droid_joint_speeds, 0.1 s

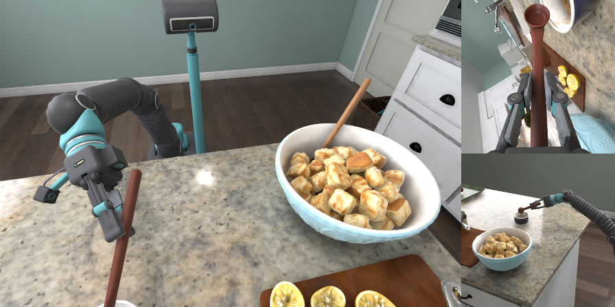R joints 13 23 47 41 51 -107, 798 -43 1067, 88 33 -34, -43 27 -86, 16. Torso joints 149. Camera 1031 68 1401, -72 18 -67, 22 97 2

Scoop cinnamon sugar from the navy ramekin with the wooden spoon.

[0.00, 0.03, -0.03, 0.00, 0.00, 0.01, 1.00, 0.000]
